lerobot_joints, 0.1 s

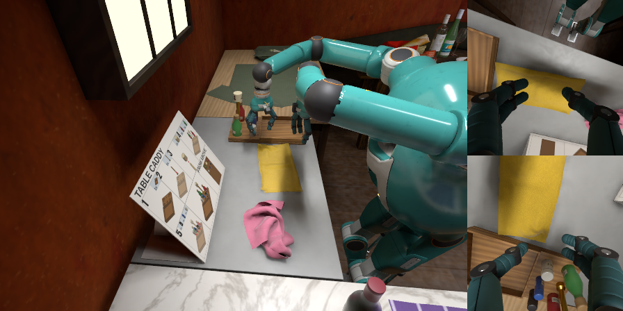R joints 87 64 -70 96 91 -86 29, 503 -232 121, -1 1 -100, 93 38 0, 51, tips 0 -35 145, 12 33 147, -12 33 146. L joints 116 16 -84 89 -78 79 -159, 355 -139 154, -1 0 -100, -27 96 0, 51, tips 0 35 146, 12 -34 147, -12 -34 147. Torso joints 463. Base. Camera 484 718 711, 11 -78 -61, -99 -11 -4
{"right_j1.pos": 86.7, "right_j2.pos": 64.1, "right_j3.pos": -70.1, "right_j4.pos": 96.1, "right_j5.pos": 91.0, "right_j6.pos": -86.0, "right_j7.pos": 28.7, "right_grip.pos": 41, "right_thumb_x.pos": 0.0, "right_thumb_y.pos": -35.1, "right_thumb_z.pos": 145.4, "right_index_x.pos": 11.5, "right_index_y.pos": 33.4, "right_index_z.pos": 146.6, "right_middle_x.pos": -11.5, "right_middle_y.pos": 33.5, "right_middle_z.pos": 146.3, "left_j1.pos": 115.7, "left_j2.pos": 15.8, "left_j3.pos": -83.7, "left_j4.pos": 88.8, "left_j5.pos": -78.3, "left_j6.pos": 79.3, "left_j7.pos": -158.7, "left_grip.pos": 41, "left_thumb_x.pos": 0.0, "left_thumb_y.pos": 34.8, "left_thumb_z.pos": 145.7, "left_index_x.pos": 11.5, "left_index_y.pos": -33.7, "left_index_z.pos": 146.6, "left_middle_x.pos": -11.5, "left_middle_y.pos": -33.8, "left_middle_z.pos": 146.6, "t1.pos": 463.0, "forward.pos": 0.0, "left.pos": 0.0, "turn_left.pos": 0.0}

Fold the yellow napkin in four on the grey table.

{"right_j1.pos": 87.0, "right_j2.pos": 63.7, "right_j3.pos": -69.6, "right_j4.pos": 96.1, "right_j5.pos": 91.1, "right_j6.pos": -86.5, "right_j7.pos": 38.6, "right_grip.pos": 41, "right_thumb_x.pos": 0.0, "right_thumb_y.pos": -35.4, "right_thumb_z.pos": 145.4, "right_index_x.pos": 11.5, "right_index_y.pos": 33.5, "right_index_z.pos": 146.6, "right_middle_x.pos": -11.5, "right_middle_y.pos": 33.5, "right_middle_z.pos": 146.2, "left_j1.pos": 115.7, "left_j2.pos": 15.9, "left_j3.pos": -83.7, "left_j4.pos": 89.0, "left_j5.pos": -78.3, "left_j6.pos": 79.3, "left_j7.pos": -158.5, "left_grip.pos": 41, "left_thumb_x.pos": 0.0, "left_thumb_y.pos": 34.9, "left_thumb_z.pos": 145.7, "left_index_x.pos": 11.5, "left_index_y.pos": -33.8, "left_index_z.pos": 146.5, "left_middle_x.pos": -11.5, "left_middle_y.pos": -33.9, "left_middle_z.pos": 146.5, "t1.pos": 463.0, "forward.pos": 0.0, "left.pos": 0.0, "turn_left.pos": 0.0}
